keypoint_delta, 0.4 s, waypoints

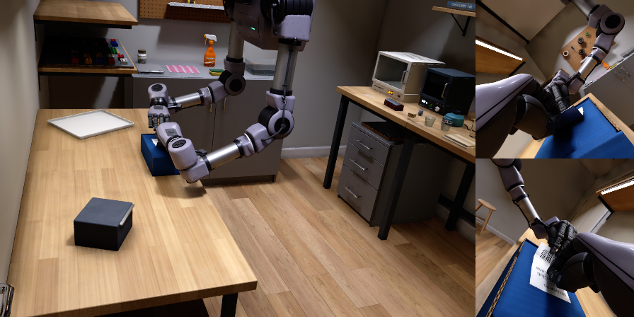R -207 585 1445, 10 84 -53, 17 -54 -82, 0, tips 15 49 122, 21 56 126, 5 51 124, -12 42 59, -28 39 53. L -181 565 1381, -30 66 69, 25 75 -61, 0, tips 14 -41 123, 21 -50 124, 5 -52 124, -12 -43 56, -28 -40 51. Base. Camera 1485, 4 40 92, 99 -11 0

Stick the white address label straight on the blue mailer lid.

R502507500500504506501499498t501500500i499493498m500498500r500499503l500499502 L501500500501500499501500499t504479490i499518490m500509495r500501500l500500500 B500500500
